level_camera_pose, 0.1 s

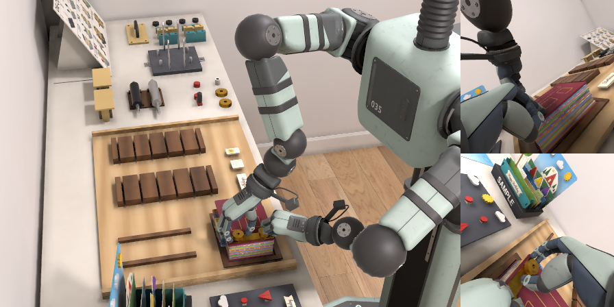R 23 1004 1022, 0 100 0, -95 0 -32, 32, tips 12 17 104, 20 60 105, 5 61 105, -8 34 52. L 96 1015 1057, -46 75 47, 84 53 -3, 0, tips 18 -37 68, 14 -42 105, 5 -36 63, -8 -34 56. Base. Camera 1087, 0 60 80, 100 -1 0
R506751506500600500405500468032t500500500i500500500m500500500r500500500 L524754514454575547584553497000t500500500i500500500m500500500r500500500 B500500500

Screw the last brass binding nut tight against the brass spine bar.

R506751506500600500420500440031t501501500m500501500r500499504 L524754514454575547585553497000t501500500i499498500r500500499
